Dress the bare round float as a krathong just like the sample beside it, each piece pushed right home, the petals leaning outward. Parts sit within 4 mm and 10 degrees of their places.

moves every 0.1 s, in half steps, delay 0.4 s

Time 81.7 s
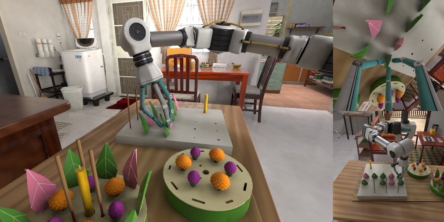C520 R499560379531595495594469486020t500484699i515509699m486508699e554490428

Rt500517493i480487491m520487490
R502496498t500529487i469481483m531480482
R502482498t500532485i468479481m532478481
R502464498t500532485i472478483m529477482
R503444493500506502500i473477483m528476482
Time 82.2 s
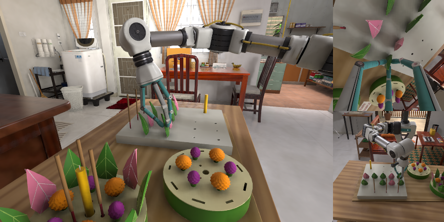C520 R499560379531595495594469486011t500488700i511507700m491506700e554490428

R507432484500514502500t500530487i474476483
R517424454502536502500m527475482
R527424417502560502500
R540440379500578502500t500530486i475475483m526474482
R547462361500586500500
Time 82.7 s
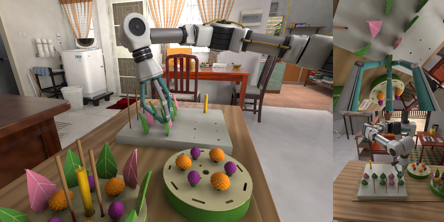C520 R499556379530595495594469485003t500490698i504507697m496506697e554488428

R544496370498582498500
R537524392497570496500
R524538428497548496500t500531486i476475484m525475483e499512504
R514538458497528496500
R506530480498514498500i477475484m524474483
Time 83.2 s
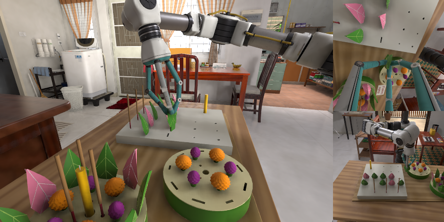C520 R504543362524596485582471450003t500490698i504506697m496505697e556482428

R504520491
hold
Rt500532486i478475485m523474484
hold
hold
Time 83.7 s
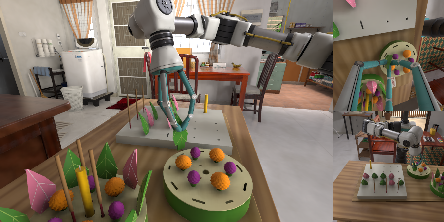C520 R508549346520595477560469426003t500489698i504505697m496504697e556483428

R502502498502496500500i479474485m522474484
R501506496502492502500
R499510494504488501500
R499510494504488501500t500532485i480474485m521473485
R499512496504492499500
R501512496i481474486m520473485
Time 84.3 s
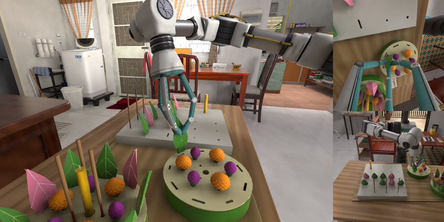C520 R508551346519595476560469426003t500489698i505505697m496504697e556483428

R502514498
R502516498
R502518498t500534485i482474486m519473486
R502518498
R502518498
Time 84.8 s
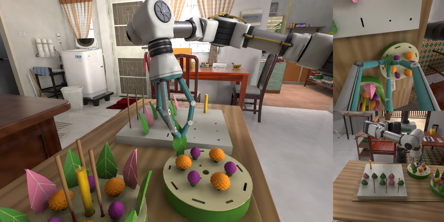C520 R508553346521596479564471429003t500488698i505504697m496503697e554484426

R502516498i483474487m518473486
hold
Ri484474487m517473486
hold
Ri485473487
